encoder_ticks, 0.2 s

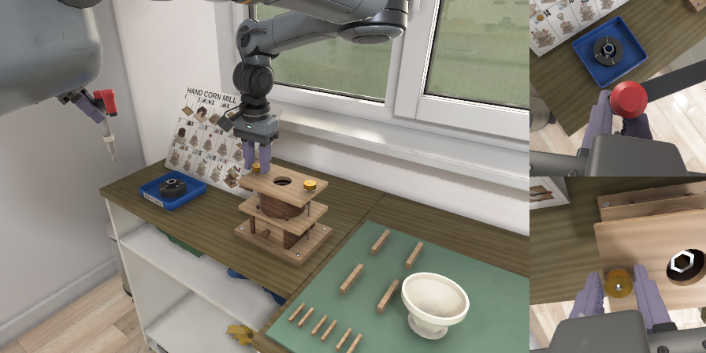R joints 73 37 -95 96 -75 -15 165, 452 -190 953, 0 0 -100, -30 -96 0, 34. L joints 78 71 -100 115 -41 3 64, 453 238 1044, 23 -52 -82, -91 -42 0, 15. Torso joints 640. Base. Camera -299 -462 1366, 83 28 -49, 30 -95 -3
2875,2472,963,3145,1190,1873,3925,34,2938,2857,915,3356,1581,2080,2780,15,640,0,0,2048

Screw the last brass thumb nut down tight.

2875,2471,962,3143,1190,1873,3925,37,2939,2859,916,3356,1581,2083,2780,0,641,0,0,2048
